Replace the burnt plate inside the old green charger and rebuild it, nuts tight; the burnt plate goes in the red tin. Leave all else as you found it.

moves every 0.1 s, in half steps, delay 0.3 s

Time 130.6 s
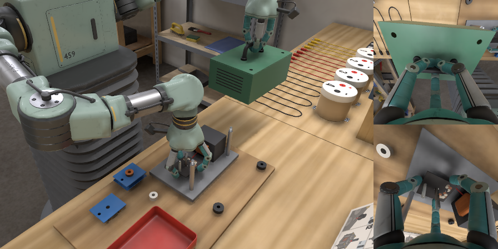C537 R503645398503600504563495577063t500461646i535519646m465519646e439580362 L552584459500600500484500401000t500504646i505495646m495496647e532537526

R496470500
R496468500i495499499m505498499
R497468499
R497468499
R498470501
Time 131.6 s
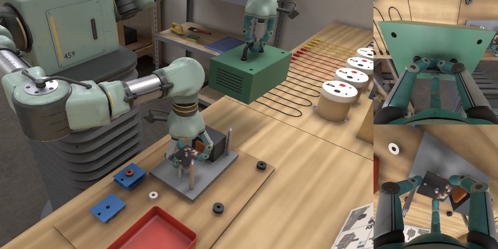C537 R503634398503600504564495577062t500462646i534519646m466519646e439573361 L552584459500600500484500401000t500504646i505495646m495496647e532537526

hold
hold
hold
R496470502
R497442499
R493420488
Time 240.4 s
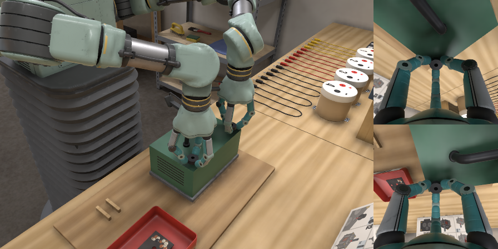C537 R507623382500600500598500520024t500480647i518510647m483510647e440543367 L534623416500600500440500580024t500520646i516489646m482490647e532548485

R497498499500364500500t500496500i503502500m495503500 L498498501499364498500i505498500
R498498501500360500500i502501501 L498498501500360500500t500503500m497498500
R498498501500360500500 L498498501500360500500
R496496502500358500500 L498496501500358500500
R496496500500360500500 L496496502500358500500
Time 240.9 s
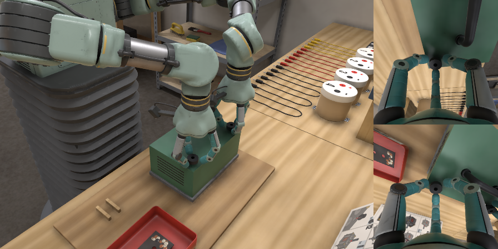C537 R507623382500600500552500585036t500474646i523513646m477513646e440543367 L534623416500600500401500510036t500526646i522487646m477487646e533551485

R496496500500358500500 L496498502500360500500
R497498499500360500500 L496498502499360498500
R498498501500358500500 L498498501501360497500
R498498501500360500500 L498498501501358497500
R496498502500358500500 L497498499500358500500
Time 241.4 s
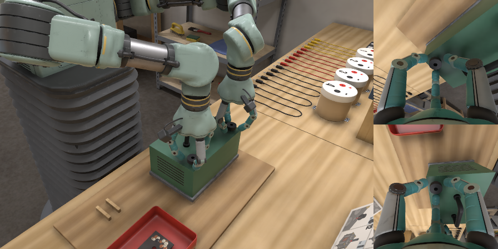C537 R506622382500600500452500588037t500474646i524513647m477513646e440543367 L534623416500600500441500419038t500527646i523486646m477486647e533554486

R496498502500360500500 L496496500500360500500
R496498502500358500500 L496496502500360500500
R496498502500360500500 L496498502500360500500
R497498499500358500500 L498498501499358498500
R497498499500360500500 L497498499499360498500e502532495
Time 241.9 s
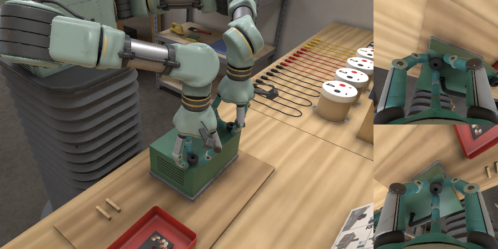C537 R507623382500600500400500503037t500474646i524513647m477513646e440543367 L534622416500600500540500408038t500527646i523486646m477486647e534557486

R497496499502358499500 L497498499500360500500
R496496502502360499500 L497496499500360500500
R496496502502358499500 L498498501500358500500
R496498502499360498500 L496496502502358499500
R497498499499360498500 L496498502500360500500
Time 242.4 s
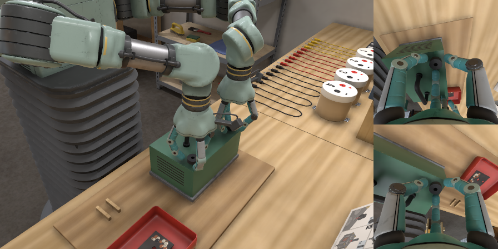C537 R507623382500600500447500415037t500474646i524513647m477513646e440544367 L534623416500600500599500488038t500527646i523486646m477486647e535563486

R497498499500360500500 L496496500500360500500
R497498499500358500500t500503501i496498500m503498501 L496498500499360498500t500497500i497502500m503502500
R496498502500358500500t500504501i495497500 L498498501500358500500t500496500i496503500m504503500
R496498502500366500500t500504500i495497500m504497500 L498498501500366500500t500496500m504503500
R496498502500404500500t500506500i495497500m506497500 L498498501500404500500t500496500i496502500m504503500
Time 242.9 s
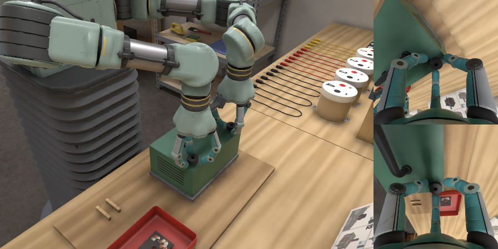C537 R507622382500600500546500411037t500474646i523513647m477513646e440544366 L534622416500600500560500580038t500527646i523486646m477486647e535569486

R497496499500452500500t500506500i495497500m506497500 L496498500500454500500t500496500i496502500m504502500
R497498499500518500500t500505500i495497500m505497500 L496498500500518500500t500496500i496502500m504502500
R497498499500570500500t500503499i495497498m505497498 L496496500500570500500t500496500i496503500m501500500
R497498499500610500500t500509495i487493493m512493493 L498496501500610500500t500501500i498501500
R496498502500630500500t500515492i480490488m519488488e506498506 L498498501500630500500t500495498i493505497m510505496
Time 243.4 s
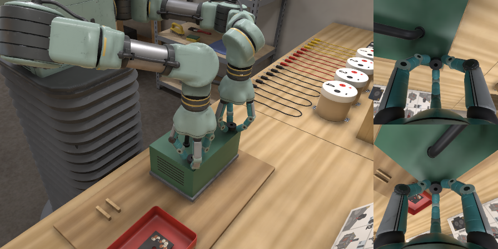C537 R507623383500600500593500464024t500480647i517510648m482510648e440544366 L534623416500600500492500600025t500521646i517490647m482490647e535572486

R496498502500638500500t500517491i479489487m520487487 L498498501500638500500t500490495i488508493m516509492
R496496502500640500500m519488488 L498498501500640500500t500486494i485511490m517510491
R496496502500640500500 L498496501500640500500t500485493i484512489m517510490
R498496501500642500500m518487488 L498496501500640500500t500484492i483513488m518511489
R498496501500642500500 L498496501500640500500
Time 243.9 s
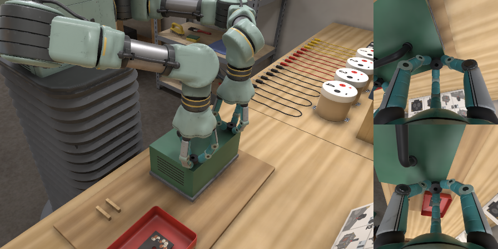C537 R506623382500600500537500407021t500481646i516509647m485510646e440543367 L533623416500600500568500573021t500520646i515490646m484491646e535566486

R498496501500642500500 L498496501500642500500
R498496501500640500500 L498496501500642500500e497486495
R498496501500640500500 L497496499498642501500
R498496501500642500500 L497496499498640501500
R498496501498642501500 L497496499500640500500i483514489m516512490
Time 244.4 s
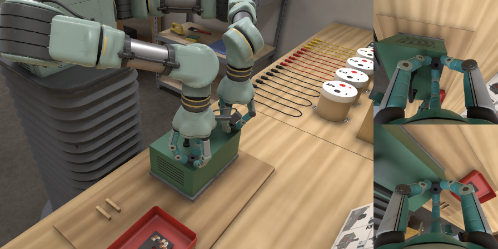C537 R506623382500600501438500421021t500482646i515509646m484510647e440543367 L534623416500600501598500478020t500519646i515490646m485490646e534561486

R498496501498642501500 L497496499500642500500
R498496501500640500500 L497496499500642500500
R498496501499640498500i481487488m519486488 L497496499500642500500
R497496499499642498500 L495496498500640500500
R497496499500642500500 L495496498500642500500
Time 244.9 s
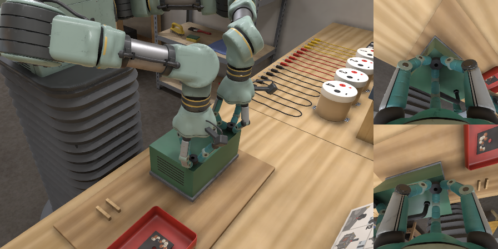C537 R506623383499600500401499514021t500482646i515510646m484510647e441543367 L534623416500600500530500405020t500519646i515490646m485490646e534557486

R497496499500642500500 L495496498501642502500i483515488m516513490
R497496499500642500500 L496496500501642502500
R497496499500642500500 L496496500501640502500
R497496499500640500500 L494496501500640500500
R497496499500640500500 L494496501500640500500
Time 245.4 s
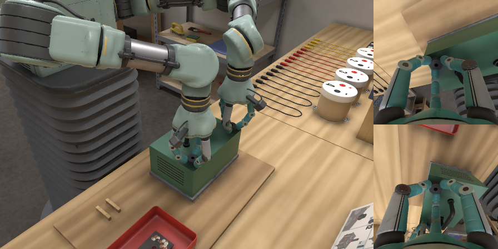C537 R507623383500600500462500592021t500482646i516509646m484510647e440543367 L534623416500600500433501426020t500519646i515490646m485490646e533553485

R497496499500642500500e506498508 L494496501500642500500
R497496499500642500500m518486488 L494496501501642502500
R497496499500642500500 L494496501501642502500i483516488m515514490
R496496500500634500500 L495496503501634502500
R496496500500596500500 L495496503500594500500
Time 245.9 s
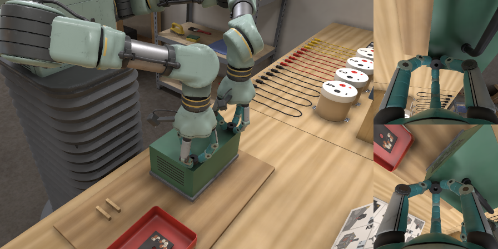C537 R507623383500600501561500580021t500482646i516509646m485510646e440542367 L534623416501600500402501520020t500519646i515491646m485490646e532550485

L495496503500550500500
Rm517485489
hold
hold
R496496500500502500500t500512495i485490492m513489492 L495496503502500499500t500488495i487511492m511510494
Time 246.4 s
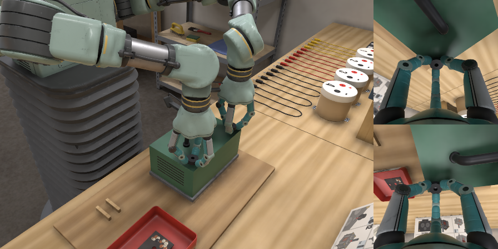C537 R507623382500600501598500519021t500481646i516509646m485509646e440542367 L534623415500600500441500581020t500519646i515491646m485491646e532548485

R496496500500498500500t500504499i495497498m505496498 L495496503502496499500t500496498i496504497m504503498
R496496500500466500500t500499500i501500500m499500500 L496496505500464500500t500501500i501500500m499500500
R496496500500428500500t500498500i502501500m498501500 L496496505500426500500t500502500i502499500m498499500
R496498500499390498500t500497499i502501499m498502499 L497496504500390500500t500503500i502499500m497499500
R496498502499372498500t500496499i503501499m497502499 L496496502500370500500t500504500i503498500m497500500
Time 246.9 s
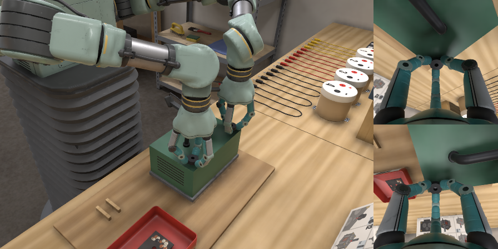C537 R507623383500600501598500518021t500481647i516509647m484509647e440542367 L534623415500600500442500581021t500520646i515490646m484491646e532548485

R498498501499362498500t500494500i506503499m495503500 L498498501500362500500t500504500i506497500m495498499
R498498501500360500500t500496500i505503500 L498498501500358500500t500503500
R497498499498360501500 L498498501500360500500t500502500m497498500
R496498502500358500500t500499500m498501500 L498498501500358500500
R496496502500358500500 L496498502500360500500e504524500
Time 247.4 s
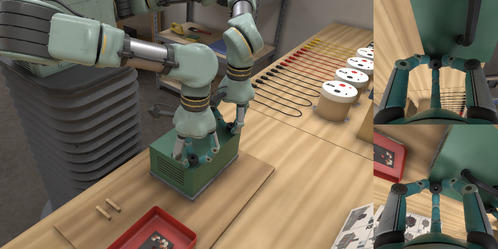C537 R507623382500600500552500585034t500474646i521513646m479512646e440543367 L534623416500600500401500510033t500525646i521488646m479488646e532550485

R496496502500358500500 L496496500499358498500
R497496499499360498500 L496498502499360498500
R498498501499360498500 L498498501501358497500
R498498501500360500500 L498498501500360500500
R496498502500358500500 L497498499500358500500
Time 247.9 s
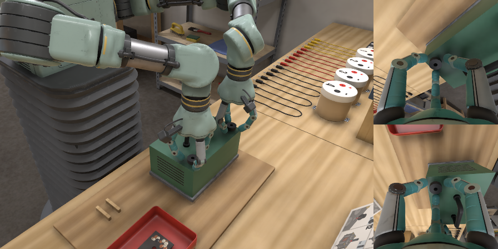C537 R506623382500600500462500592038t500473646i523514646m477513646e440543367 L534623416500600500433500426037t500526646i523487646m477486646e533553486

R496498502500358500500 L497496499500360500500
R496498500500358500500 L496496502500358500500
R497498499500360500500 L496498502500360500500
R497496499500360500500 L496498502499360498500
R498496501500360500500 L497498499502360499500
